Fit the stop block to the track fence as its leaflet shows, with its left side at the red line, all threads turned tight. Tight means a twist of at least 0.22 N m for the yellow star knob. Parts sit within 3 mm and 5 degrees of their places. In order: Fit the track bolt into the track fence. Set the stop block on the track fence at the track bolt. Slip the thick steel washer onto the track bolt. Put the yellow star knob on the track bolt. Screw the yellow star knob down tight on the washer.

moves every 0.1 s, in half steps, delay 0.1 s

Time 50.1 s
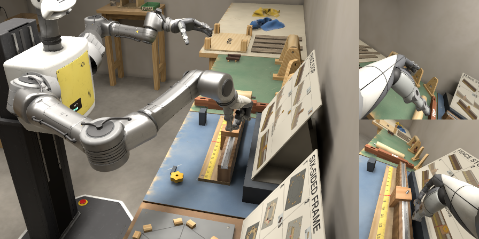C530 R543657508507599508571490570006t517534622i519566624m507548568r489546560e453625433 L519625646553538424416522451104t509510633i525388635m506387635r489387631e393630710

R506500540
R504500532
R501500518
hold
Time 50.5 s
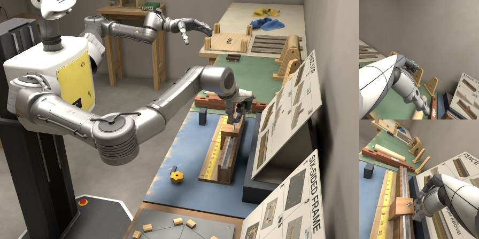C530 R545658517507599508571490570006t517534622i519566624m507548568r489546560e458625439 L519625646553538424416522451104t509510633i525388635m506387635r489387631e393630710

hold
hold
Rt500506498m500501500r500501500
hold
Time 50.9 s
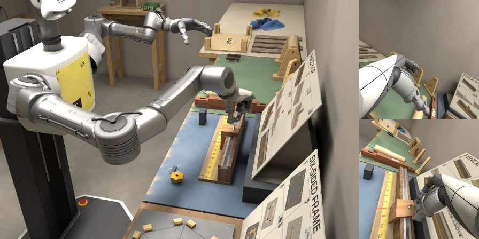C530 R545658518507599508571489570007t517534622i519566624m507549568r489547560e459626440 L519625646553538424416522451104t509510633i525388635m506387635r489387631e393630710

Rt500506498
Rt500506498
Rt500506498
Rt500506498
Rt500506498
R490504501t500506498
R485512504t500506498e497500495
R486514504t500506498e495502495
R492512500t500506498
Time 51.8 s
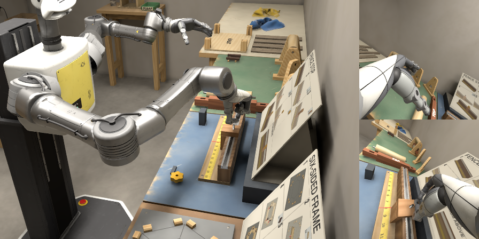C530 R544659518507599508571489570007t517534622i519566624m507549568r489547560e458626439 L519625646553538424416522451104t509510633i525388635m506387635r489387631e393630710

R496510499t500506498
R496512499t500506498
R498512499t500506498
R498514499t500506498
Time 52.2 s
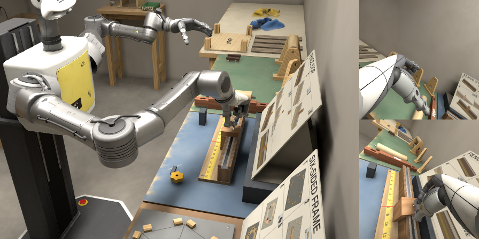C530 R543662519507599508571489570007t517534622i519566624m507549568r489547560e457627438 L519625646553538424416522451104t509510633i525388635m506387635r489387631e393630710

R498516499t500506498
R498516501t500506498
Rt500506498
R498502499t500506498
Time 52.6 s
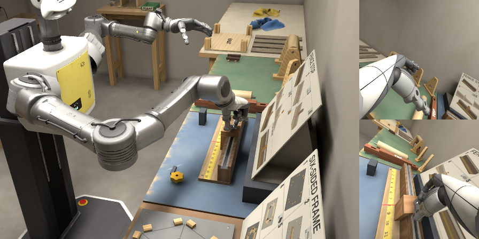C530 R543666519507599508571490570007t517534622i519566624m507549568r489547560e457629438 L519625646553538424416522451104t509510633i525388635m506387635r489387631e393630710

Rt500506498
Rt500506498
Rt500505498i501495498
Rt500502499i500498499
Rt500499500i500501500
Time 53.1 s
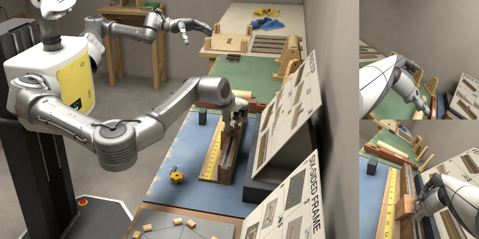C530 R543666519507599508571490570007t517534622i519566624m507549568r489547560e457630438 L519625646553538424416522451104t509510633i525388635m506387635r489387631e393630710

hold
Rt500498500i500502500
Rt499496500i499505500m500499504r500498504
Rt499493500i499507500m500499506r500499506
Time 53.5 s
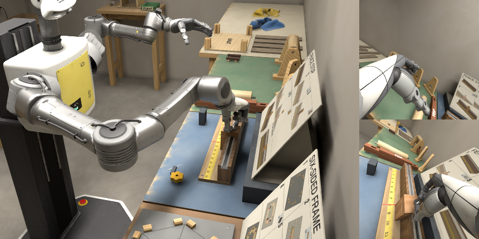C530 R543666519507599508571490570009t517533622i518567624m507549568r489547561e457630438 L519625646553538424416522451104t509510633i525388635m506387635r489387631e393630710

Ri499506500m500500506r500499506
Rm500500506r500499506
Rt500499500m500499506
Rr500499503
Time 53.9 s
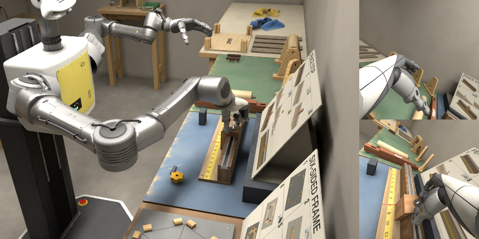C530 R543666519507599508571490570018t516527622i517574624m507548576r489544569e457630438 L519625646553538424416522451104t509510633i525388635m506387635r489387631e393630710

hold
R498496499m500500501
R498482499
R496468499r500500501
R490458501
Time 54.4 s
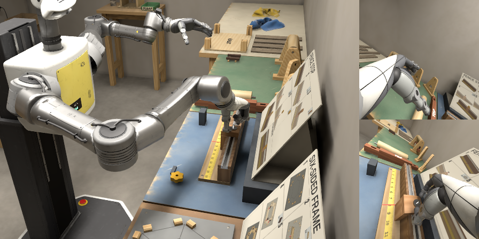C530 R543665519507599508571489570018t516527622i517574624m507547580r489544571e457629438 L519625646553538424416522451104t509510633i525388635m506387635r489387631e393630710

R484454502
R482460503
R482472503
R488486501
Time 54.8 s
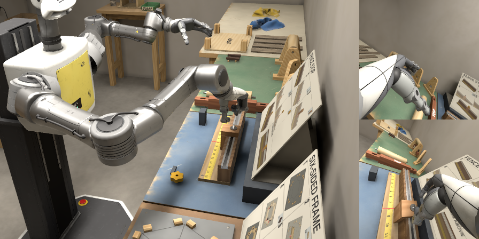C530 R541656519507599508571489570018t516527622i517574624m507547580r489544572e457624437 L519625646553538424416522451104t509510633i525388635m506387635r489387631e393630710

R494494500
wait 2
Rt500499501i500502501
Rt498494507i498510508
Rt496481512i498523512
